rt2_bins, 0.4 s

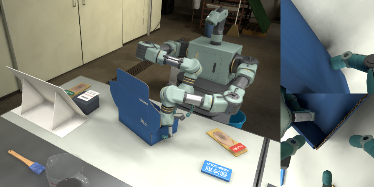R 452 29 106, 41 1 -91, -91 5 -41, 80, tips 0 -48 147, 42 24 146, -42 24 147. L 593 21 19, 14 -3 -99, 21 98 0, 8, tips 0 12 131, 8 -10 127, -8 -10 127. Base. Camera 1427 499 803, -70 -52 -49, -61 79 4

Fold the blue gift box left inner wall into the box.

0 129 130 126 126 128 130 110 128 128 128 128 128 128 128 128 128 128 128 128 128 128 128 255 128 128 128 128 128 128 128 128 128 128 128 128
